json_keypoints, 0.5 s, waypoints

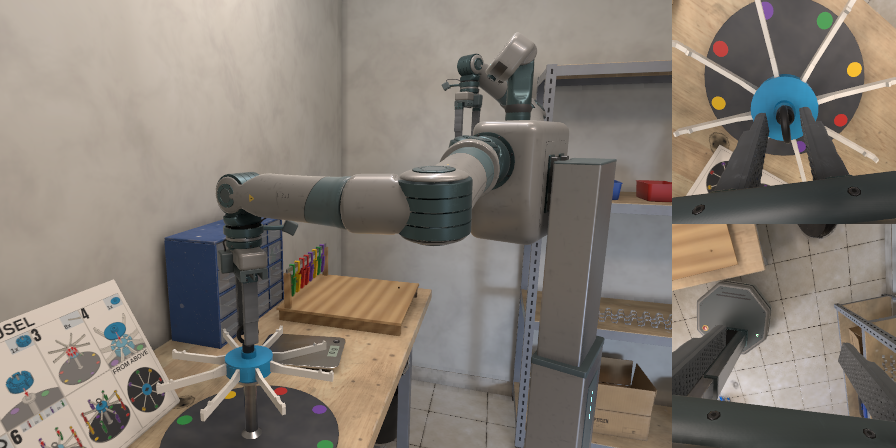R 338 -351 548, 0 0 -100, 0 -100 0, 128. L 282 717 213, 0 0 -100, -89 45 0, 36. Base. Camera -336 1221 571, 62 -76 -19, -78 -63 0
{"right": {"points": [338.0, -351.6, 668.4, 337.7, -277.5, 548.5, 337.6, -425.5, 548.3]}, "left": {"points": [282.2, 716.9, 333.5, 256.7, 729.4, 213.5, 306.9, 704.2, 213.4]}, "base": [0.0, 0.0, 0.000]}

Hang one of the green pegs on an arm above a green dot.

{"right": {"points": [337.7, -351.6, 668.5, 337.5, -277.4, 548.6, 337.4, -425.4, 548.4]}, "left": {"points": [282.5, 716.7, 355.2, 256.9, 729.0, 235.3, 307.1, 704.1, 235.2]}, "base": [-0.1, 0.1, 0.000]}
